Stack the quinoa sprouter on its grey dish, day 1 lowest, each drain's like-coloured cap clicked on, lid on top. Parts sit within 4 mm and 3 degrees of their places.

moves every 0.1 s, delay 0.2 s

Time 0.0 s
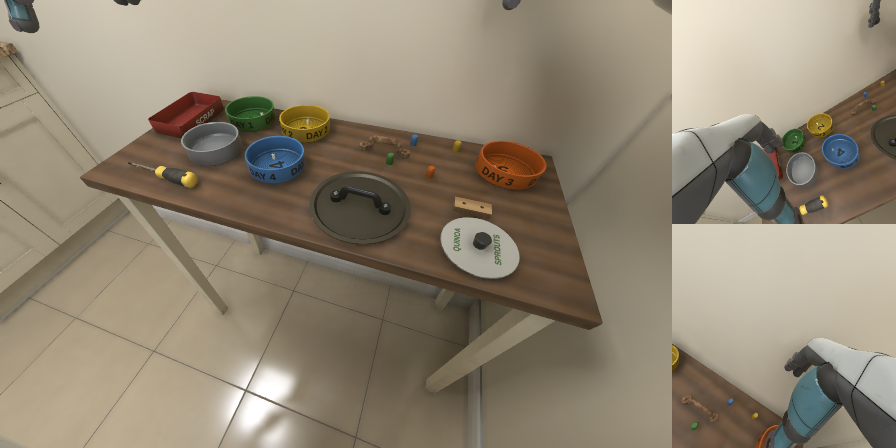C550 R560517383500600499527500596119t521486652i530630654m506630655e609543298 L418518356500600500473500404119t521513652i530370654m506370654e331505260

hold
B500501499
B499503498
B499507496
B498510494
B498514492
B497517490
B497520488
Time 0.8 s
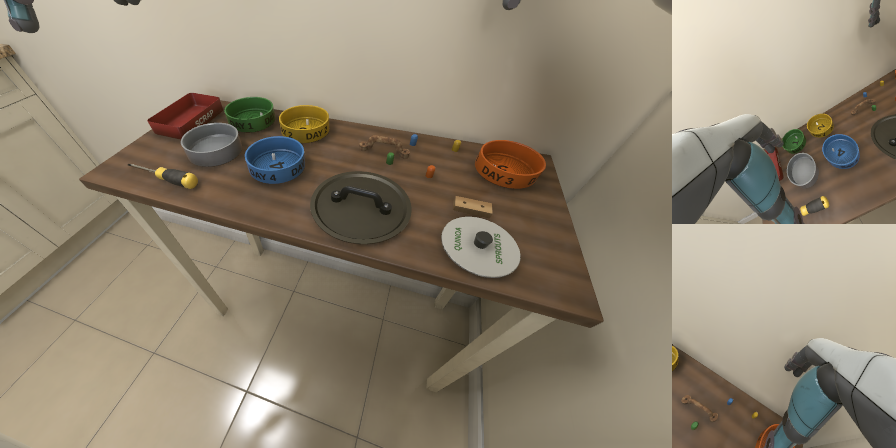C550 R560517383500600499527500596119t521486652i530630654m506630655e608543299 L418518356500600500473500404119t521513652i530370654m506370654e330505260

B496523486
B496526485
B495528483
B495530482
B495533481
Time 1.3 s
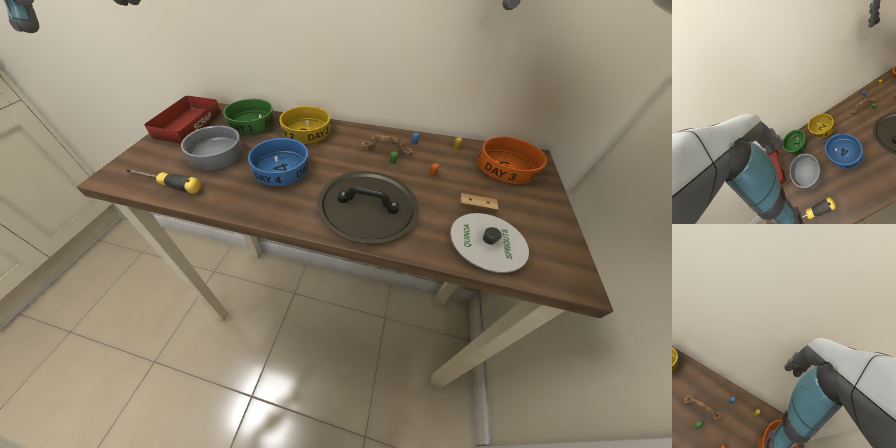C550 R560517383500600500527500596119t521486652i530630654m506630655e609543298 L418518356500600500473500404119t521513652i530370654m506370654e330505260

B494535479
B494536478
B494537477
B494539477
B494540477
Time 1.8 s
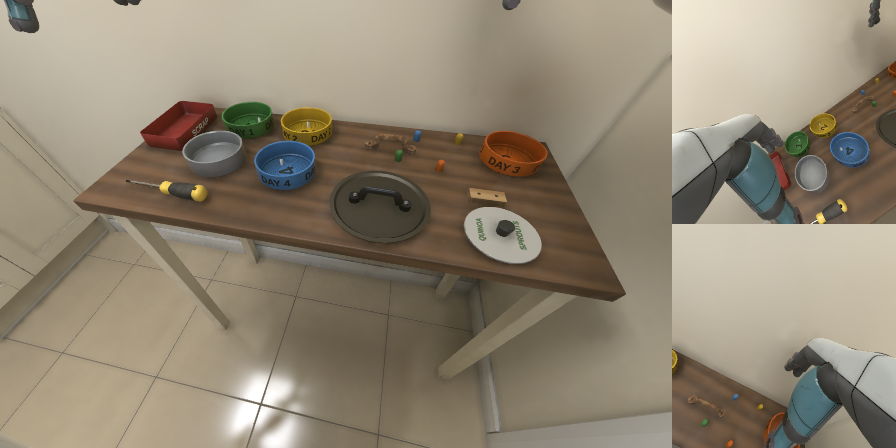C550 R560517383500600500527500596119t521486652i530630654m506630655e608543298 L418518356500600499473500404119t521513652i530370654m506370654e329505262

B494540476
B493540476
B493540476
B494540476
B494539476
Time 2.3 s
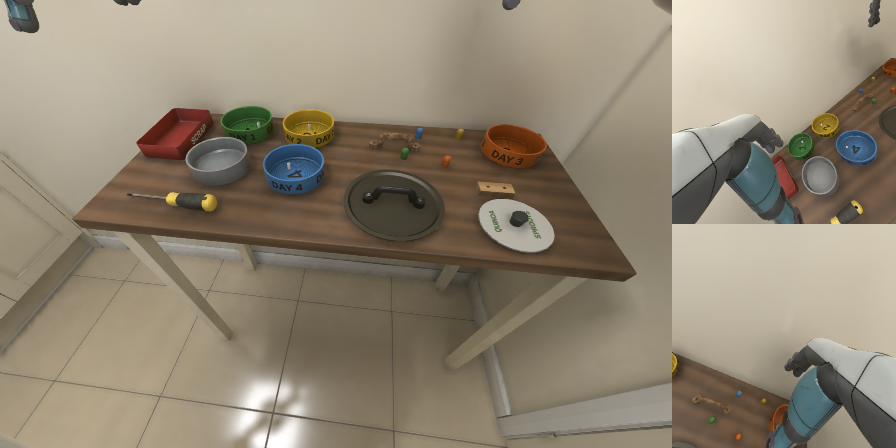C550 R560517383500600500527500596119t521486652i530630654m506630655e609543298 L418518356500600499473499404119t521513652i530370654m506370654e331505260

B494538477
B494537478
B494536479
B495534480
B495532481
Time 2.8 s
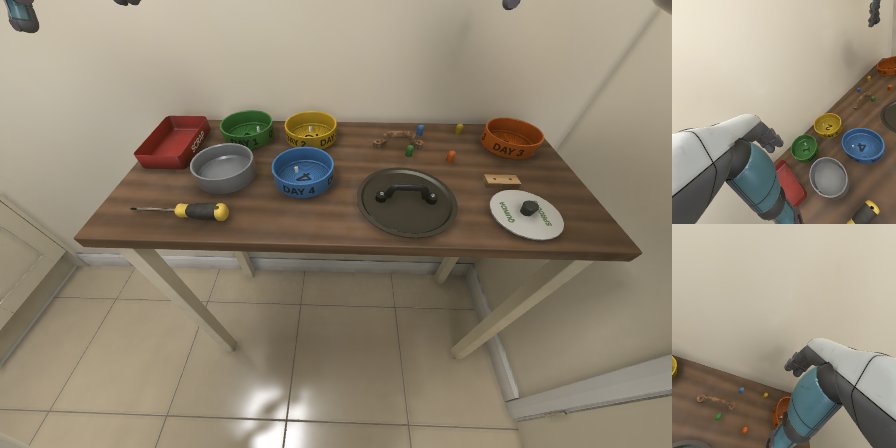C550 R560517383500600500527500596119t521486652i530630654m506630655e609543298 L418518356500600499473500404119t521513652i530370654m506370654e331505260

B495529483
B495526484
B496524486
B497521487
B497518489
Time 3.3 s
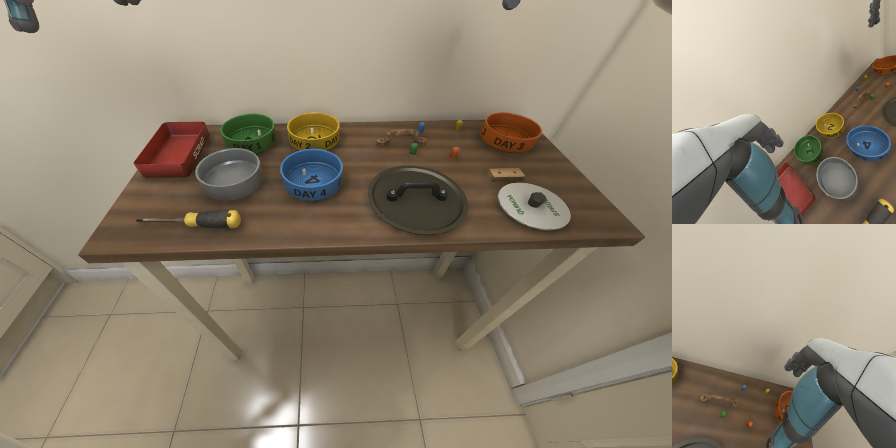C550 R560517383500600500527500596119t521486652i530630654m506630655e609543299 L418518356500600499473500404119t521513652i530370654m506370654e331505260

B497515491
B498512493
B499508495
B499505497
hold
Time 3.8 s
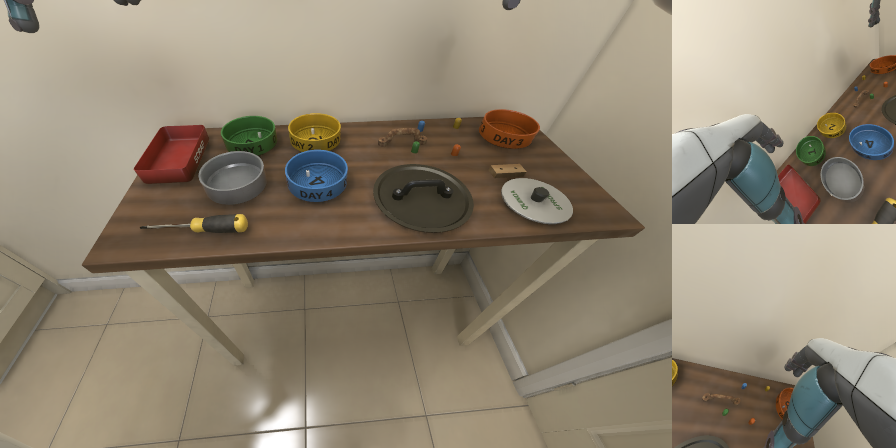C550 R560517383500600500527500596119t521486652i530630654m506630655e609543299 L418518356500600500473500404119t521513652i530370654m506370654e331505260

hold
hold
Lt500502499i500497498m500499499
Lt500511496i500489495m500492496
Lt499520489i500480488m500487491
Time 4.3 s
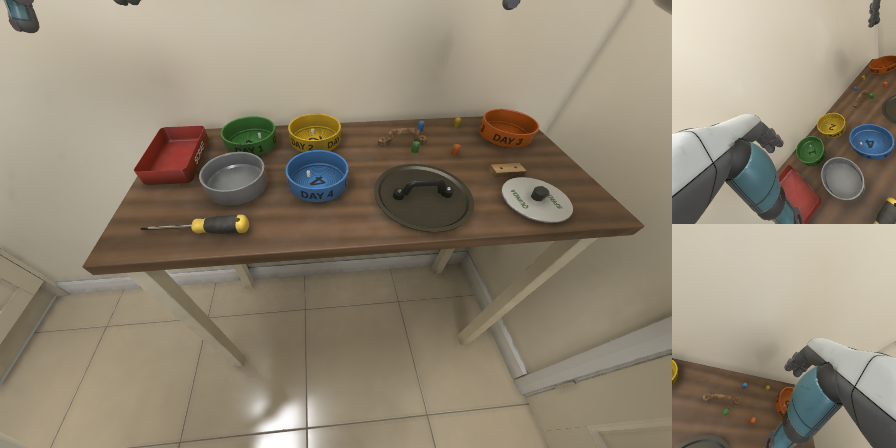C550 R560517383500600499527500596119t521486652i530630654m506630655e609543299 L418518356500600500473500404119t521514652i530370653m506370654e330505260

Lt501525483i500476482m500476483
Lt500520483i500482484m500476481
Lt500512489i500491491m500484487
Lt496505494i500494494m500493493
Lt500502497
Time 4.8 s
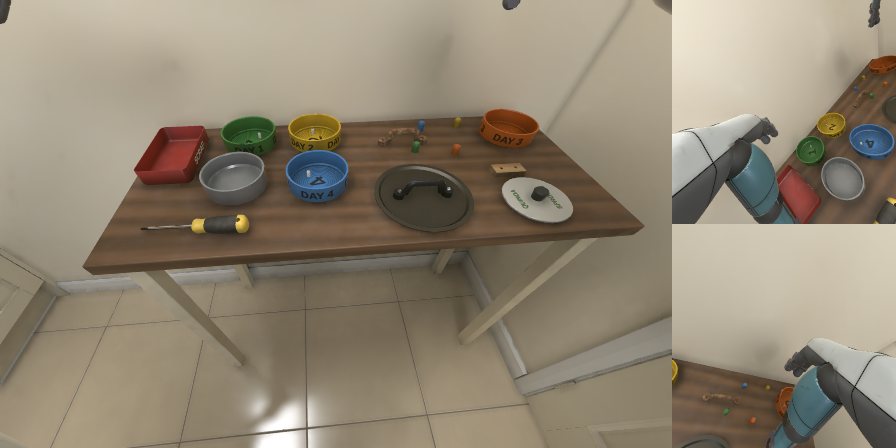C550 R560517383500600499527500596119t521486652i530630654m506630655e609543298 L418518356500600500473500404119t522542633i530344634m506342634e330505260

Li500497497m500499499
Ri499500500m500497500
Ri497500500m500476497
Ri494500499m501442479
Ri493500499m502432450
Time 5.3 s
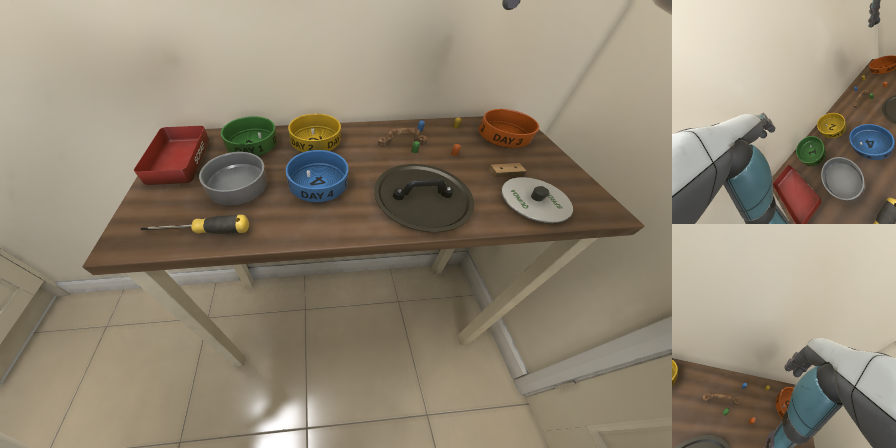C550 R560517383500600499527500596116t521486652i528629654m506615653e609543298 L418518356500600500473500404119t521544630i530340631m506340632e330505260

Rm502452445
Rm502481461
Rm501496484
Rm501499495
hold
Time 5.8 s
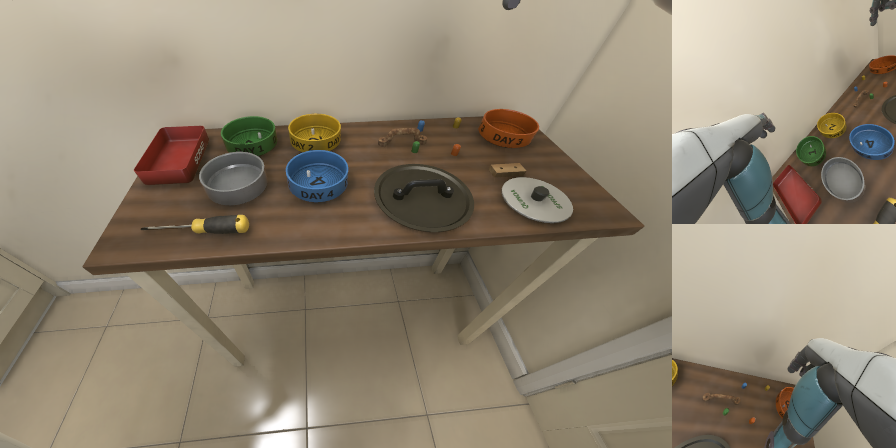C550 R560517383500600499527500596086t521486652i522629653m508555595e609543298 L418518356500600500473500404119t521544630i530340631m506340632e331505260

Rm500500499
Rt500503501i499490502 L501502501t500496503i500504504m500504504
Rt500507501i499486502 L502505504500502500500t500493507i500508507m500507507
Rt500510501i500484501 L505512509500504500500t500490510i500510510m500510510
Rt500511500i500494500 L508519516500507500500t500489509i500511509m500511509
Rt500510500i500496500 L512528522500509500500t500496504i500505504m500506504
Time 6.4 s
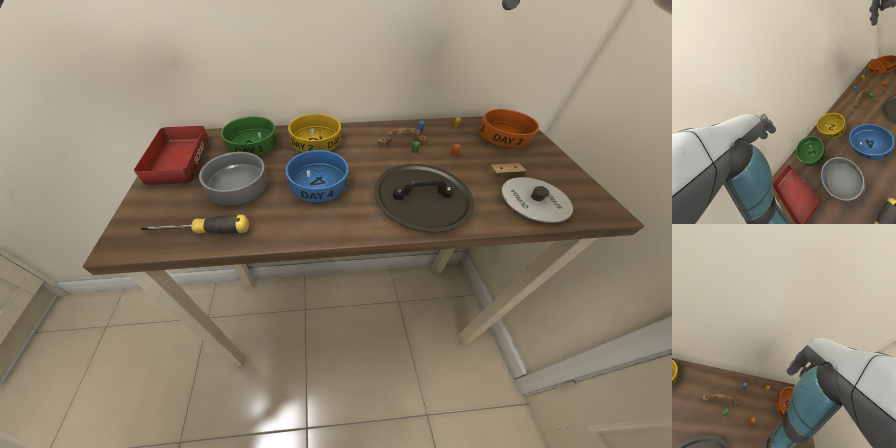C550 R560517383500600499527500596075t522491653i521618655m509554593e609543299 L419519357500600500472500404119t521540634i530345635m506345637e331505261

Rt500501500i500498500 L515534527500511500500t500498501i500504503m500504503
Rt500508501i501488500m500500498 L517539530501513499500
Rt500503500i500498500m500500499 L517540532501514499500t500499500
Rt500505500 L517541532501514499500t500498501
Rm500500501 L518539533501514499500t501501500i500501500
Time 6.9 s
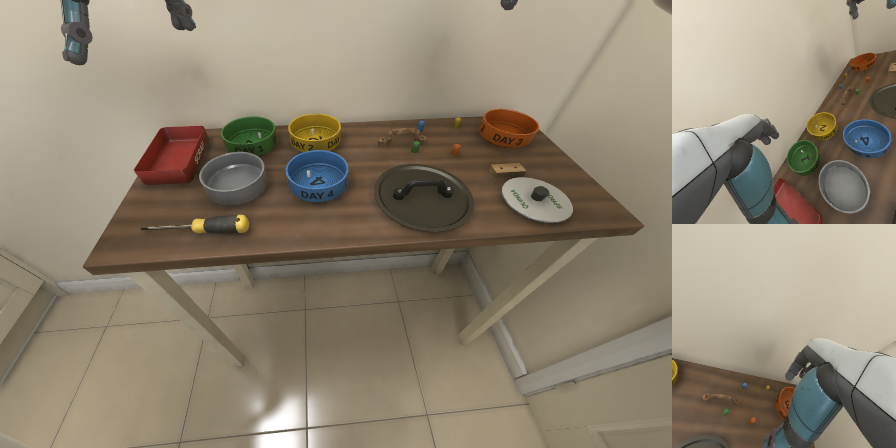C550 R560517383500600499527500596058t522502654i522607654m509555592e609543298 L426536370500600499453499412119t521532641i530354643m506353644e335499268

L518540533501514499500t501499501i500503501m500502500
L518540533501514499500i500501500m500500499
L517541532501513499500i500499500m500499500
L517540531501513499500t500499500m500499500
L516537529501512500500
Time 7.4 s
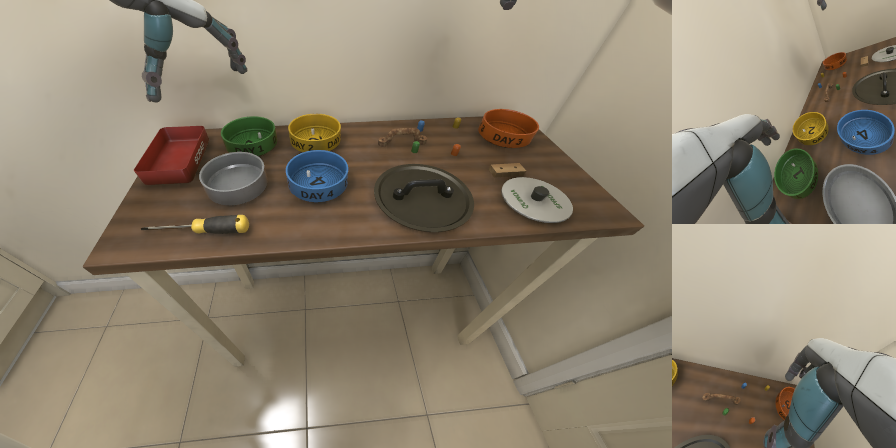C550 R560517383500600499527500596056t522505653i521610654m509554593e609543298 L435557387500600499432499426119t522531642i530356644m506354644e345493284

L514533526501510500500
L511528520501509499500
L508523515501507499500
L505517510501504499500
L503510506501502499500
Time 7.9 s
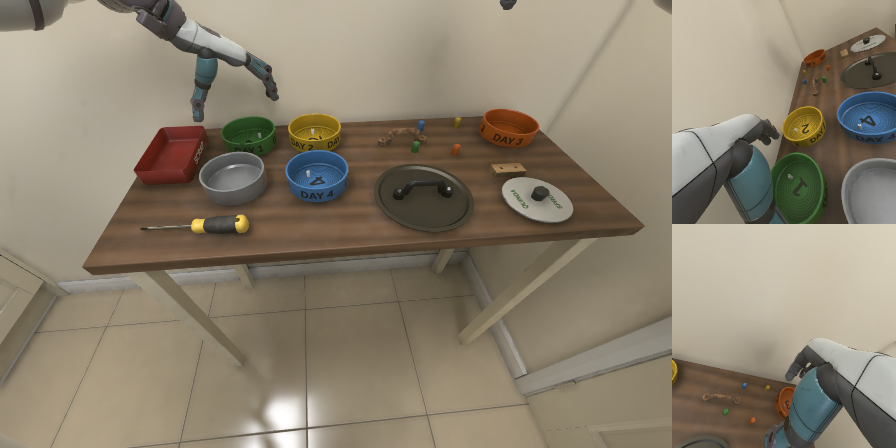C550 R560517383500600499527500596056t522505653i521610654m509555593e609543298 L442576401500600499419499442119t522530642i530354643m506353644e355496300

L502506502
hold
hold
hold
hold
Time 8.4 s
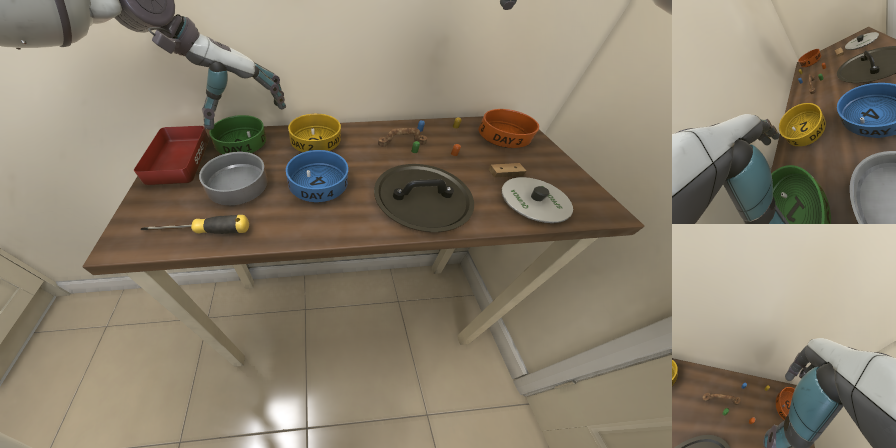C550 R560517383500600499527500596056t522505653i521610654m509555593e609543298 L444579403500600500418500443119t522530642i530354643m506353644e356497302

hold
L495501499
L490502497
L483503498
L480504501
L485504504
L493503506
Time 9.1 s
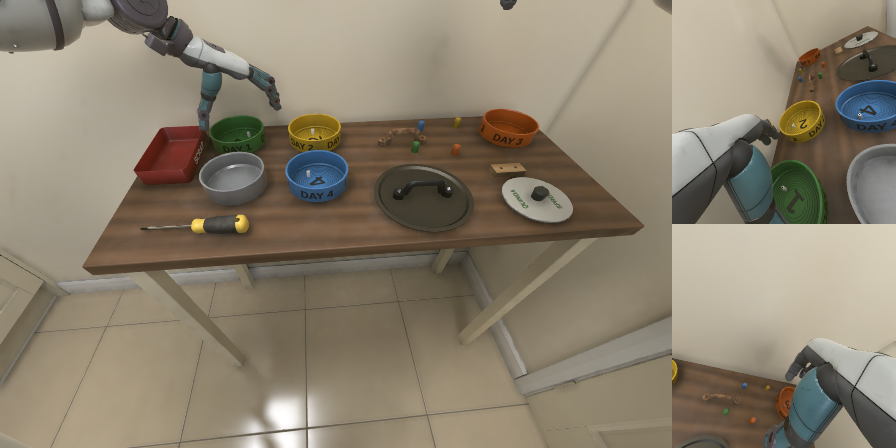C550 R560517383500600499527500596056t522505653i521610654m509555593e609543298 L438580402500600500418501443119t522530642i530354643m506353644e352500299

L498501504
L500500502
hold
hold
hold
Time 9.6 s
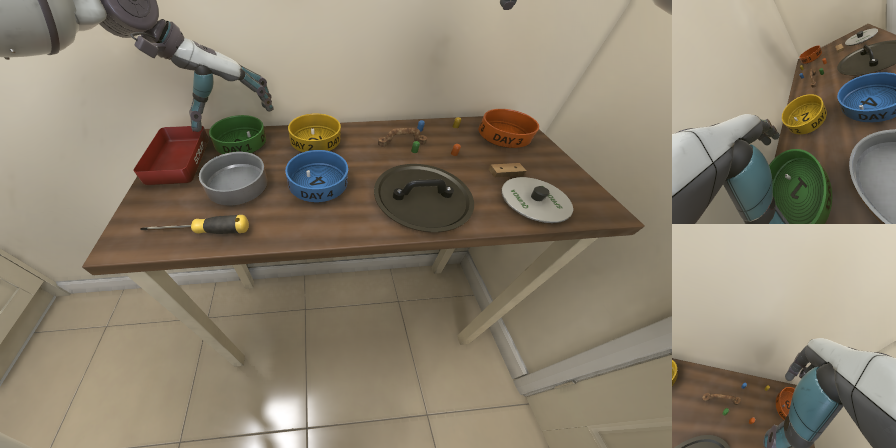C550 R560517383500600499527500596056t522505653i521610654m509555593e609543298 L435581404500600500418500443119t522530642i530354643m506353644e352501299

hold
L500502500
L500505500
L499509501
L499512501
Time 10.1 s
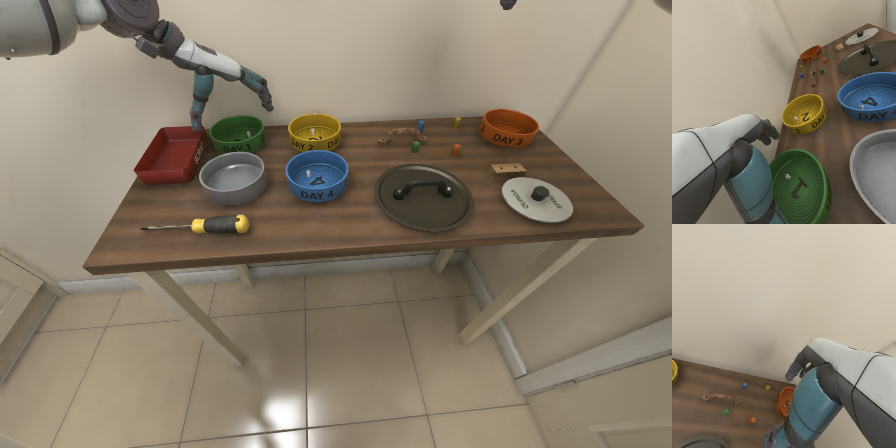C550 R560517383500600499527500596056t522505653i521610654m509555593e609543298 L435582404500600500418500443119t522530642i530354643m506353644e352501299

L499514501
L500514500t500498501i500503501m500502501
L500512500t500495503i500506504m500505504
L500509500t500492505i500509506m500509506
L500508500t500488507i500510507m500511507
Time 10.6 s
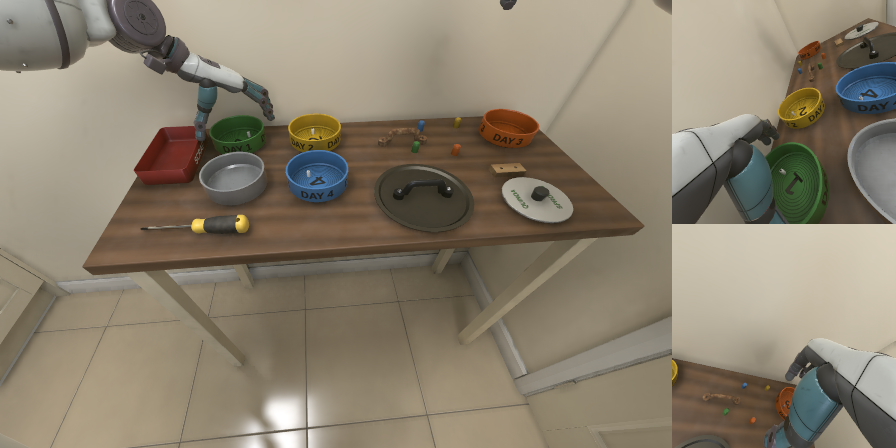C550 R560517383500600499527500596056t522505653i521610654m509555593e609543299 L435588404500600500418500443119t521530642i530358646m506356646e353503301

L499509500t500488507i500511507m500511507
Li500511505m500511504
L499508501501501498500t501487506i500512503m500511502
L499508501t500485507i500501500m500511501
Lt500482508i500495499m500511501
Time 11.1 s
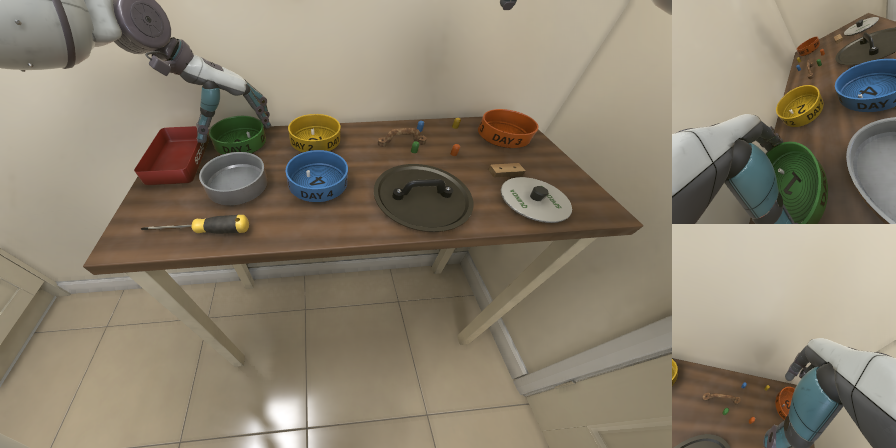C550 R560517383500600500527500596056t522505653i521610654m509555593e609543299 L435589404497600499418497443119t522529645i530375654m506374654e354502302

Lt499478508m500511500
Lm500498500
Lt499483507i500503501m500499500
Lt499479507i500505501m500501500
Lt499477507i500507501m500506500
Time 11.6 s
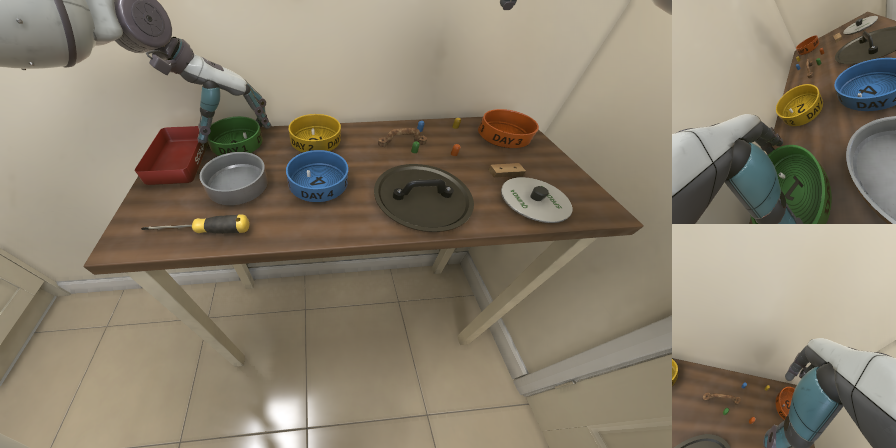C550 R560517383500600500527500596056t522505653i521610654m509555593e609543299 L435589404497600498418496443119t523526647i530368653m506377655e354502303

Lt498479507i500504501
Lt498477507i500504501m500507500
Li500503502
L499506500
L499502500m501508500
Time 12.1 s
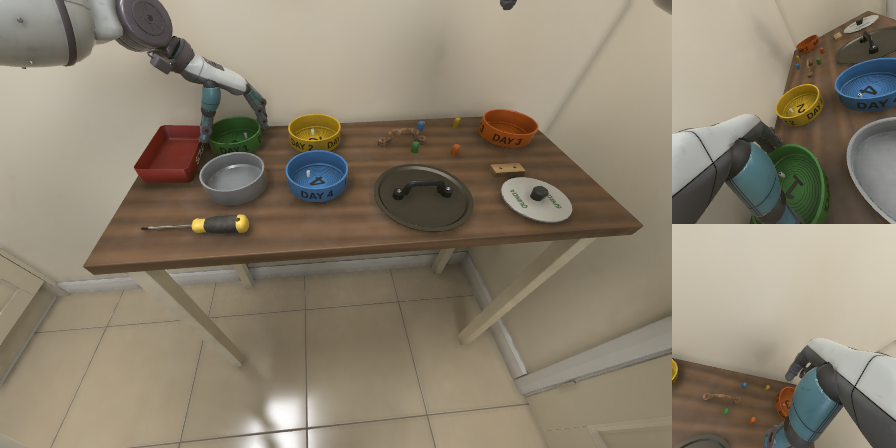C550 R560517383500600500527500596056t522505653i521610654m509555593e609543299 L435589404496600498418496443119t523524648i530376655m505378654e355501303

L502494496502502496500
L505483490502504497500t498481506i500504501
L509473480501505498500
L512467470501506498500
L514466463500506499500t500483505i499505501
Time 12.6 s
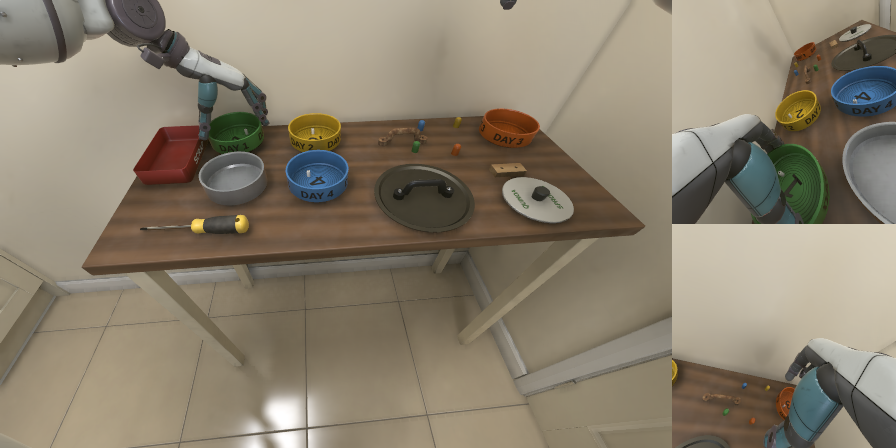C550 R560517383500600499527501596056t522505653i521610654m509555593e609543298 L437582400499600500415499447119t521522649i530374655m506376654e351501298

L513469459500505500500t501485504i499501500m500505500
L512475458t501491502i500499500m500503500
L509481459499499500500t500503499i500491497
L505489474t500502498i501495497m500505500
Lt500500498i500501498m500505500
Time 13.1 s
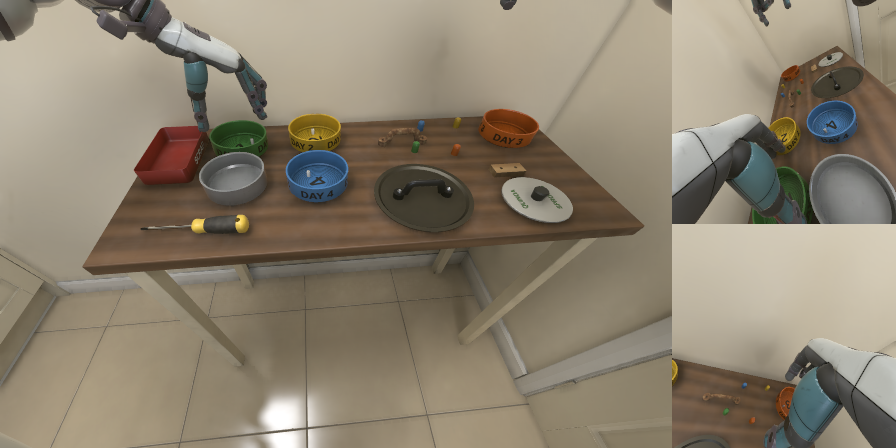C550 R560517383500600499527501596056t522505653i521610654m509555593e609543298 L444567379500600501412500452097t522501655i530380656m506387654e343502286

L500501500t500493499i500507499m500505500
Lt500490500i500509500m500505500
Lt500489500i500510500
Lt500496500i500506500
Lt500496500i500506500
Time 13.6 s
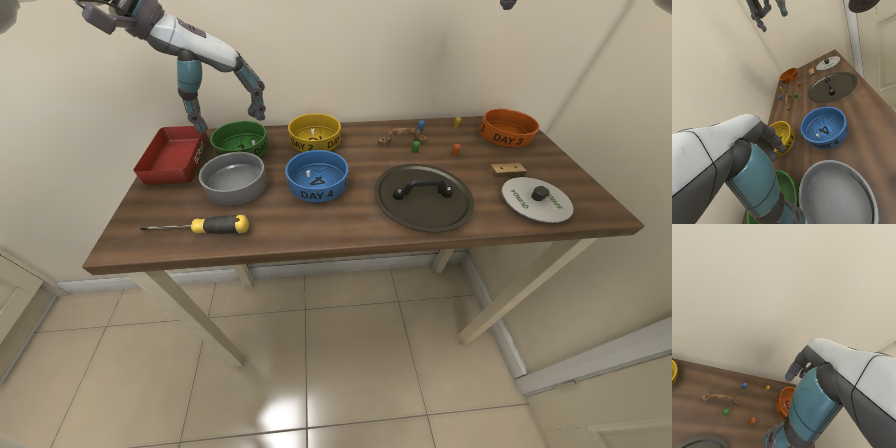C550 R560517383500600499527501596056t522505653i521610654m509555593e609543298 L444567377500600500413500451080t522492653i530389654m506394654e342502285

Lt499500500i500501500
Lt500496500i500503500m500502500
Lt500499500m499500500
Lt500502500i500499500m499496500
L499503503500498500500t500507500i500494500m500492500
L497507509500496500500t500510500i500491500m500489500
L495513518500493500500t500511500i500489500m500489500
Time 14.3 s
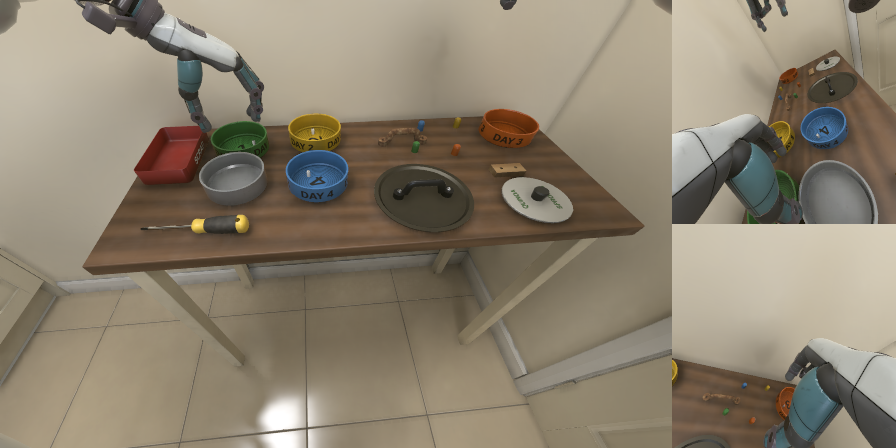C550 R560517383500600499527500596056t522505653i521610654m509555593e609543298 L444567377500600500413500451078t521491653i530392654m506393654e342502285

L493518525500491500500t500512500i500489500m500489500
L493521529500489500500t500511499i500489500m500489500
L492521530501488500500t500510498i500495500m500489500
L493519526501490500500t500510497i500491497m500489498
L494516520501492500500t500512495i500490495m500489496
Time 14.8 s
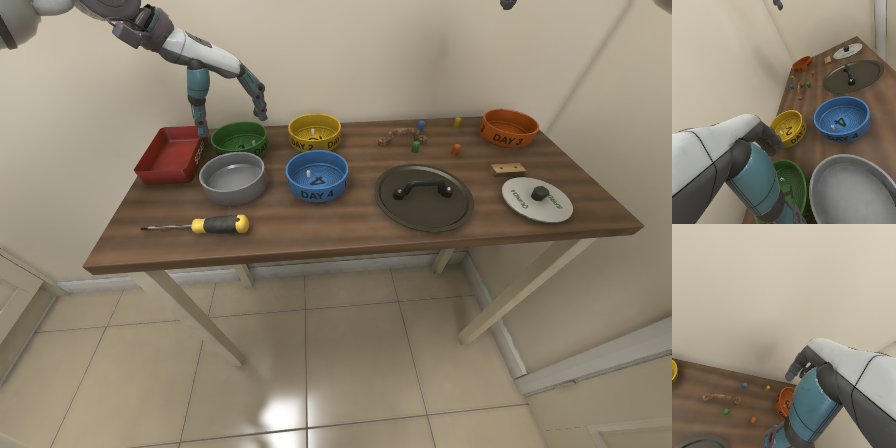C550 R560517383500600499527500596056t522505653i521610654m509555593e609543298 L441575388500600499421499438113t521508653i530374655m506376655e347499291

L496511513501495500500t500513494i500486493m500489494
L498507506500497500500t500512493i500487493m500489493
L499503502t501510493i500489493m500490493
Lt500506495
L500500500501500500500t500503498
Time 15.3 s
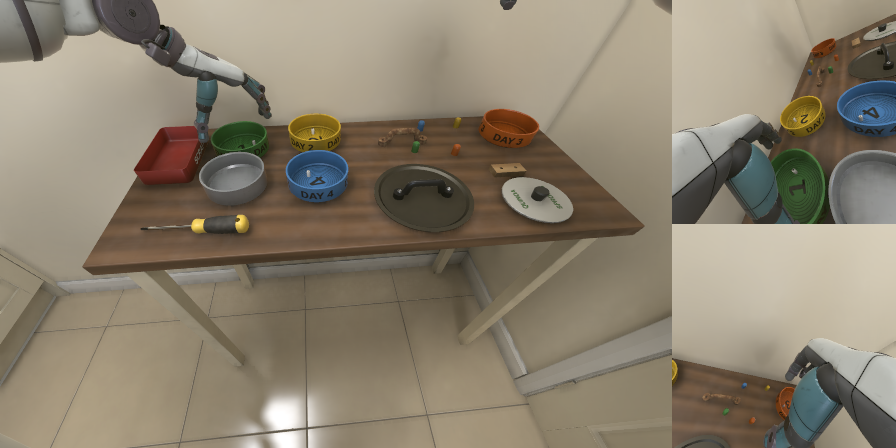C550 R560517383500600499527500596056t522505653i521610654m509555593e609543298 L439581396500600499428499430119t521526645i530359647m506359647e349498294

Li500499499
hold
hold
L500502501
L500504501
L500508501
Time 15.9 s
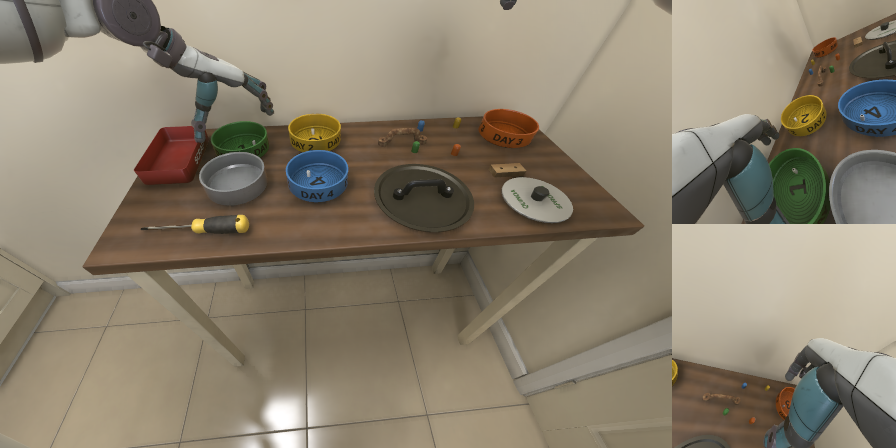C550 R560517383500600499527500596056t522505653i521610654m509555593e609543298 L439582396500600500429500430119t522530642i530354643m505354644e349498294

L500512501
L500514501
L500513501t500498501i500502501m500501501
L500511501t500494503i500505504m500505504
L500509500t500491505i500509506m500508506
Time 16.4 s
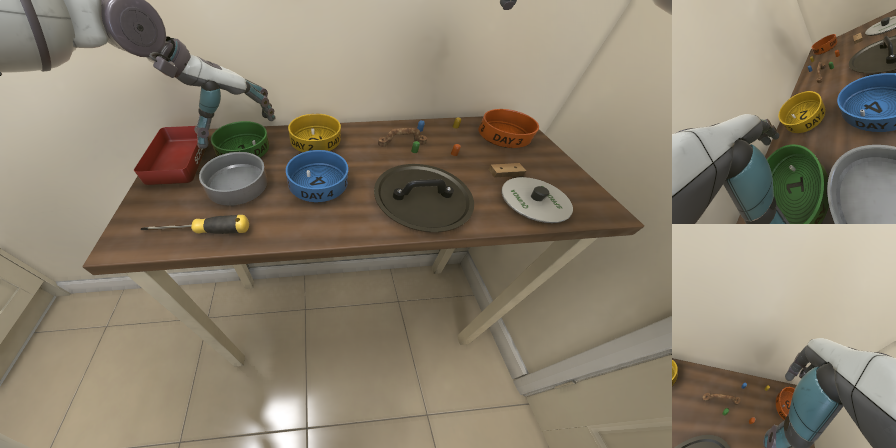C550 R560517383500600499527500596056t522505653i521610654m509555593e609543298 L439588397500600500428500430119t522530642i530354643m505354644e350499296

L500506500t500489506i500511507m500510507
L500503500i500511507m500511507
L500501500t500494504i500511506m500511505
Lt500507496i500506502m500512502
Lt500509495i500501500m500512501
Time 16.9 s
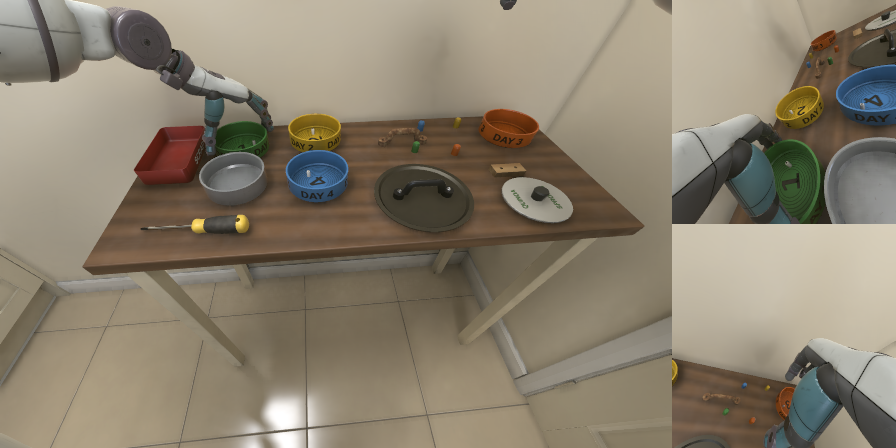C550 R560517383500600499527500596056t522505653i521610654m509555593e609543298 L439590397500600500428500430119t521519649i530366652m506368654e350500296

Lt500496501i500504502m500499500
Lt500486505i500503501
Lt500480507i500505501m500495500
Li500505501m500501500
Lt500490503i500508503m500504501
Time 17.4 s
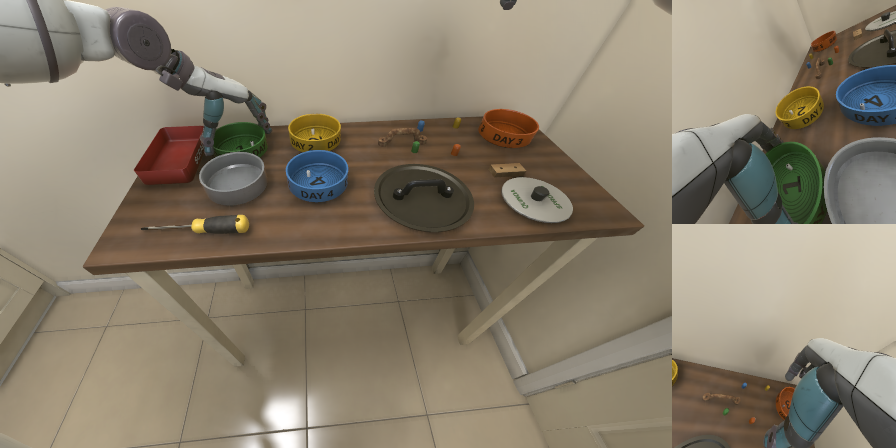C550 R560517383500600499527500596056t522505653i521610654m509555593e609543299 L438590397500600500429500430119t521520648i530369653m505371654e350500296

Li499509503
hold
Rt500501500i500498500
R497497500t500505500i500494500 L500499500
R492495499500499500500t500508500i500491500e501490500 L500495500
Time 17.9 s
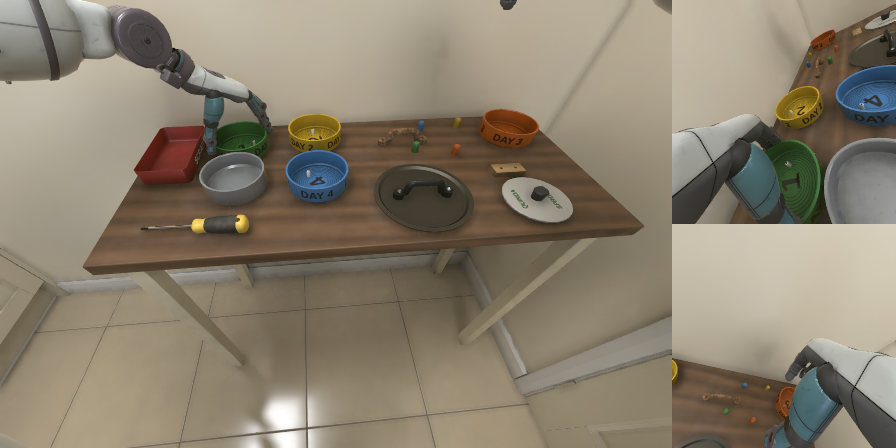C550 R560517383500600499527500596056t522506653i521610654m509555593e609543299 L438590397499600500428499430119t521517650i530367652m505370655e351500297

R481497498500497500500t500511500i500489500e505484498 L500487500
R472502497500494500500t499511500i500489500e506482497 L499479499
R467512497500489500500t499510500i500489500e508488495 L498471497
R467520499500484501500t500509500i501490500e512492492 L497465495500499500500
R473527502500482501500t500509500i500495500e517496488 L495462490
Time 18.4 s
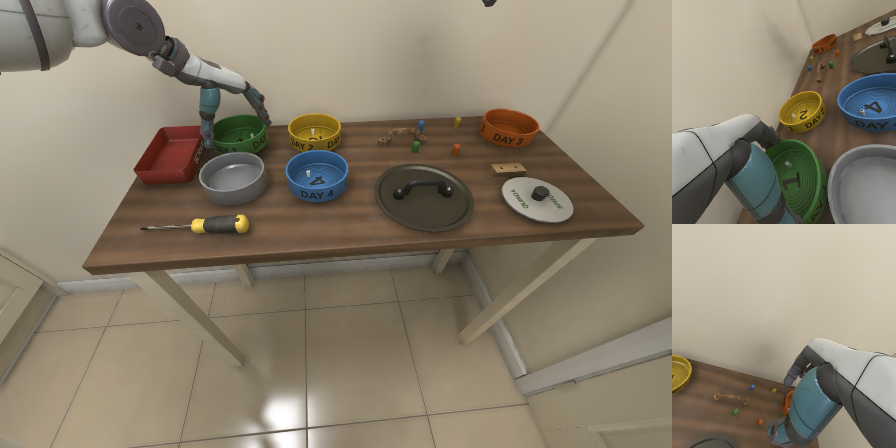C550 R550518382501600500518500598035t521519653i521594655m509554593e611536298 L438582396500600500429500430119t522517650i530366652m505369655e349498294

R480527504500482501500t500498500i500499500e512504491 L494462485500498500500
R486527504500482501500t501506499i501492499m500500499e507516494 L493467476500496500500t498492501m501506500
R489529505500481502500t501500500i500499500m500499500e505523495 L493476468500495500500
R493528506500481501500t500505500i500499500m500500501e505522495 L497488462499495500500
R496527507500482501500t500509499i501492499m500500499 L502498460499495500500
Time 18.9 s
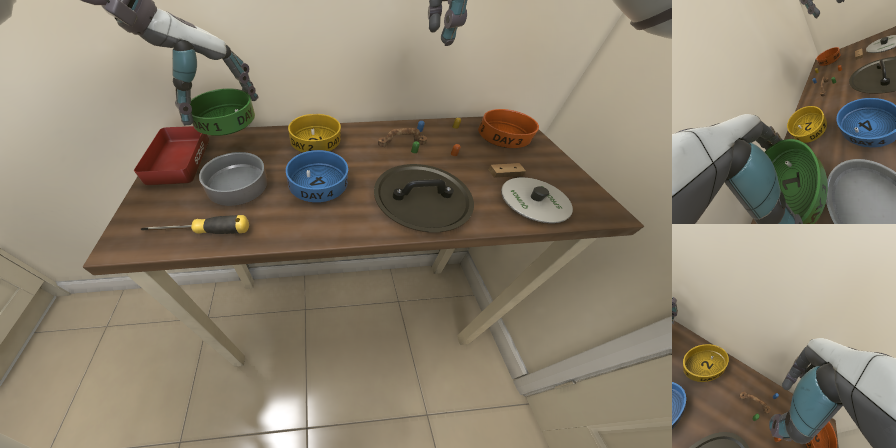C550 R539533384501600499485501599023t522527653i523585654m509554592e615540294 L435564386500600501432501426119t522516650i530366652m505369654e341499282

R498527507500482501500t500501500i500500501m500501500 L508507464499495501500
R500527507501482501500t500504500i500497500e499527497 L512510469499495501500
R502528508501481501500t499497501i499505501m500500501e497527498 L513511475499496500500
R503528508500481500500t500498500 L513511480500497500500
R504527508500482500500 L511510486500498500500
